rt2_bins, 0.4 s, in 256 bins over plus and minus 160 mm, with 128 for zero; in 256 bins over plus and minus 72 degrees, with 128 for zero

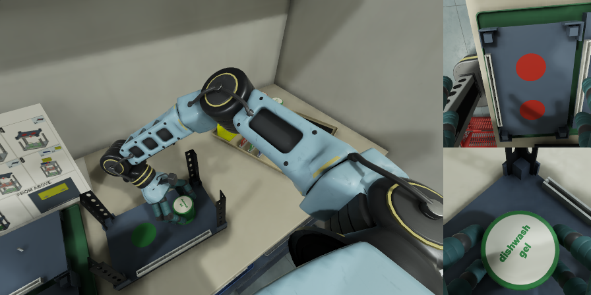R 403 -143 904, -51 -35 -78, -58 81 1, 59, tips 19 -37 130, 19 38 131, -19 37 131, -19 -36 131. L 333 399 1056, -1 -9 -100, 99 -17 0, 112, tips 19 66 131, 19 -66 131, -19 -66 131, -19 66 131. Base. Head -39 46. Camera 116 -49 1445, 54 -44 -72, -63 -78 0

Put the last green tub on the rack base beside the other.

0 128 128 161 128 128 128 122 128 128 128 128 128 128 128 128 128 128 128 128 128 128 128 128 128 128 0 128 128 128 128 128 128 128 128 128 128 128 128 128 128 128 128 128
